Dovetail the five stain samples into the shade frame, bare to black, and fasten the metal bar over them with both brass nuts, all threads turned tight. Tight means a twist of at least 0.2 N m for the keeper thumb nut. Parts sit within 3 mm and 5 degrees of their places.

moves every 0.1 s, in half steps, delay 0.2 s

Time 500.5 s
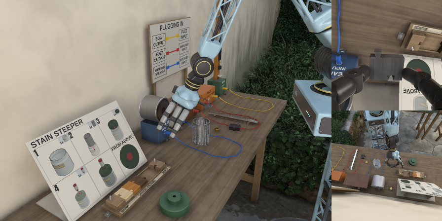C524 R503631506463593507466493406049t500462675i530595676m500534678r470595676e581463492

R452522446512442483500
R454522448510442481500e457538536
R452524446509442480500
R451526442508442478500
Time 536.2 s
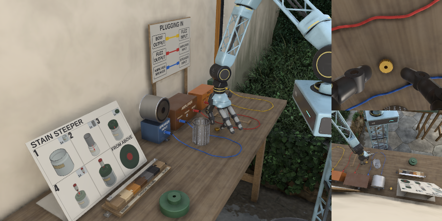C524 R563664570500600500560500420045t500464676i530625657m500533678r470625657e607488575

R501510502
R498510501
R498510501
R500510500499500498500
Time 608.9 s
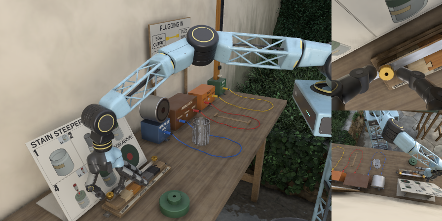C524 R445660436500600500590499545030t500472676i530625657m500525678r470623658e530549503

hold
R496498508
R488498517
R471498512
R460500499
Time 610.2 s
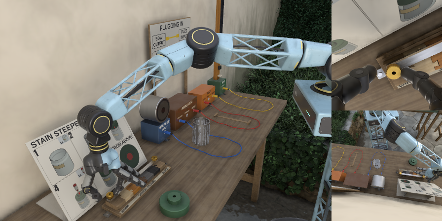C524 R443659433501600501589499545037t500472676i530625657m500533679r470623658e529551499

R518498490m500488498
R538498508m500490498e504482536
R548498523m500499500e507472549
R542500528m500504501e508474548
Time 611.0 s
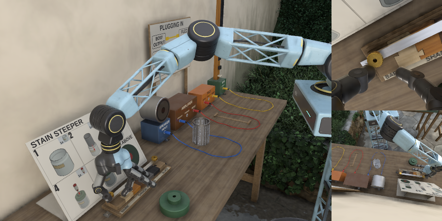C524 R451659433500600500589500545032t500470676i530625657m500525678r470623658e530545505

R482500538t500503499
R489502540t500506499
R500502537t500508498
R503500526t500509498
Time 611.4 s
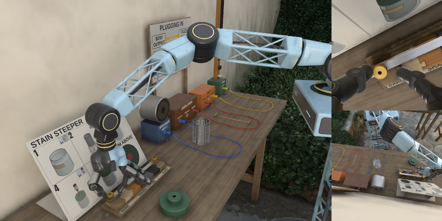C524 R447659438500600500589500545037t500466677i530625657m500526678r470623658e530547506

R485500507t500509498
R463500490
R454502476t500501500
R462500470t500498501
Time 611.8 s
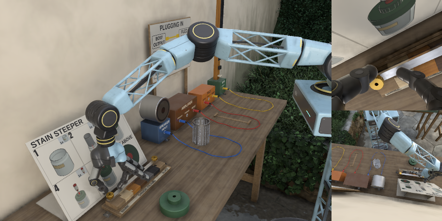C524 R445659442500600500590500544029t500474675i530625657m500526678r470623658e531547509

R488500476t500497501
R508498485
R520500483t500498500e502494509
R521500475
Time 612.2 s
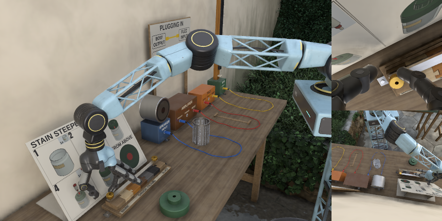C524 R439660438501600501590499544030t500473676i530625657m500527678r470623658e529552499

R517500467
R510498465m500495499
R503498469m500492498
R499500477m500490497
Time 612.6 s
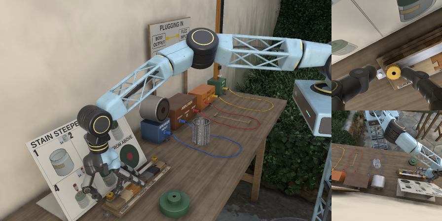C524 R443659433501600501589499545038t500472676i530625657m500533680r470623658e529551499

R516500492m500489497
R538498508
R548496523m500498500
R543498529m500503501
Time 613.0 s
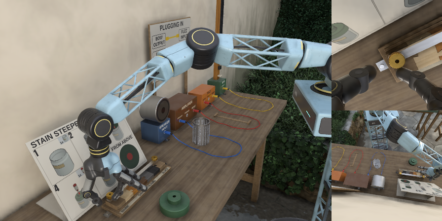C524 R445660429501600501590499545029t500472676i530625657m500524677r470623658e529551497

R516500523
R492500515m500503501
R478502521
R476502528t500503500e498518507
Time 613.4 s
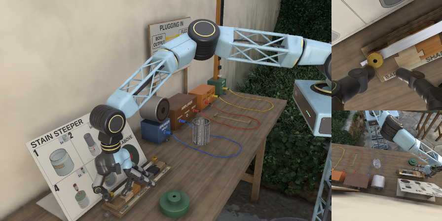C524 R451659433500600500589500545032t500470676i530625657m500525678r470623658e530544505

R481502537
R491504539t500506499
R500502537t500508498
R503500526t500509498
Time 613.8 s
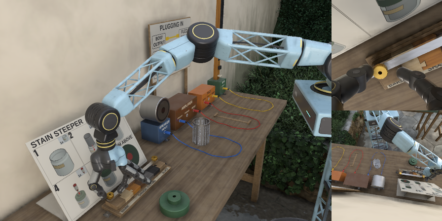C524 R447659438500600500589500545036t500466677i530625657m500526678r470623658e530547506

R485500507t500508498
R463500490t500506498
R454502476t500501500
R462502470t500497501
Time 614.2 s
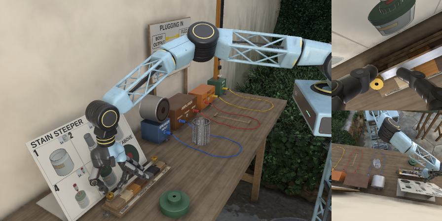C524 R445659442500600500590500544029t500474675i530625657m500526678r470623658e531547509

R488500476
R508498485
R521498485
R522500476
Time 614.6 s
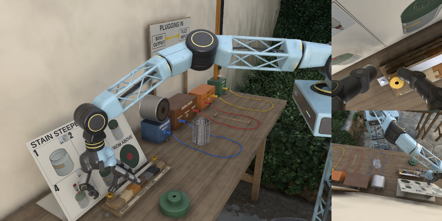C524 R439659438501600501590499544031t500473676i530625657m500527678r470623658e529552499

R517500467e499500493
R509500467m500495499
R501500470m500492498
R499498477m500490498
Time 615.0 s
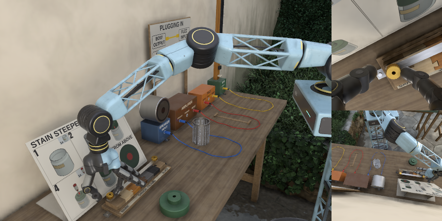C524 R443659433501600501589499545037t500472676i530625657m500533679r470623658e529551499

R510498494m500489498
R522498510m500490498
R516498526m500493498
R504500530m500499500
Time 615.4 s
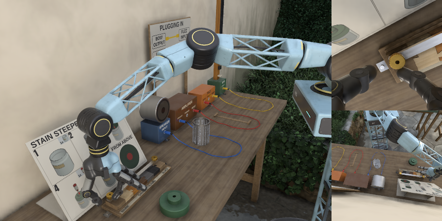C524 R444660430501600501590499545029t500472676i530625657m500525678r470623658e529551497

R496502524m500504501
R494500518
Rm500504501
Rm500502500
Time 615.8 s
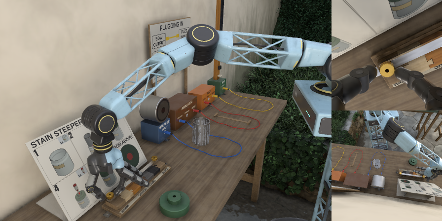C524 R445660435500600500590500545028t500472676i530625657m500524678r470623658e530548502

R500500500
hold
R500500503
R496500511
R488500517
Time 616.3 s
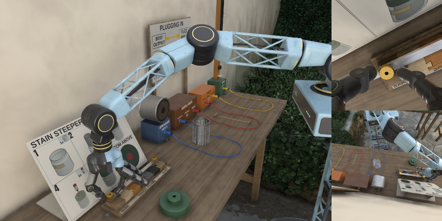C524 R445659436500600500590499545031t500472676i530625657m500526678r470623658e530549502

R471500512
R459500498
R478500490
R507498489e498504501
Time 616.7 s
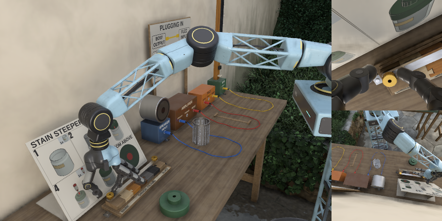C524 R442659438500600500590499544031t500472676i530625657m500526678r470623658e529550502

R521498485m500497500e501492507
R522500476m500497500e499492498
R516500469m500496500
R510500468m500493499
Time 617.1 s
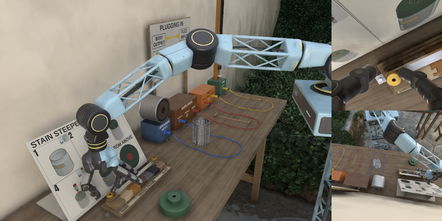C524 R441659437501600501590499544034t500472676i530625657m500530679r470623658e529552500

R503500469m500491498
R499500474m500489497
R517498489m500488497
R536498506m500489497
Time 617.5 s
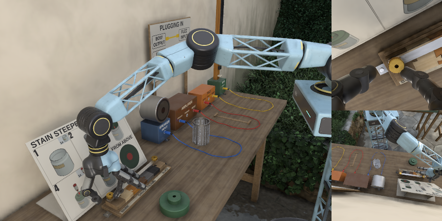C524 R443660430501600501589499545036t500472676i530625657m500531679r470623658e529551497

R548496523m500497499
R543498529m500503501
R516500523m500505501
R492500515m500504501
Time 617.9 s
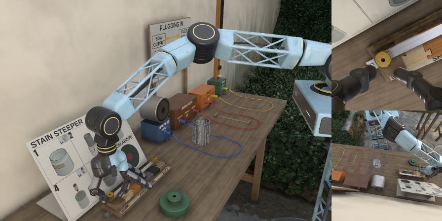C524 R450659432500600501590500544026t500472676i530625657m500521677r470623658e530547502

R478502521
R477502529t500503499
R482502538e500512516
R491502539t500506498e502510524
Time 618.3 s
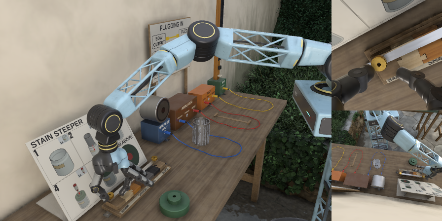C524 R449659435500600500589500545034t500468677i530625657m500526678r470623658e530545505

R498502535t500508498
R505502525t500509498
R493500504t500508498
R477500485t500505499
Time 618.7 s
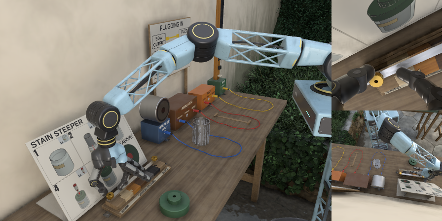C524 R447659442500600500590500545033t500470676i530625657m500526678r470623658e531547509

R480500473t500501500
R496500470t500497501
R505500478
R506500485t500497501
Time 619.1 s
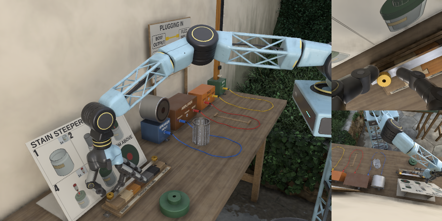C524 R444659439501600500590499545027t500475675i530625657m500526678r470623658e530549505

R504500492
hold
hold
R500500500
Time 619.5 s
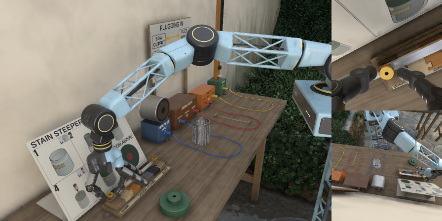C524 R445659436501600500590499544030t500472676i530625657m500526678r470623658e530549503

hold
R502500499
R503500497
hold
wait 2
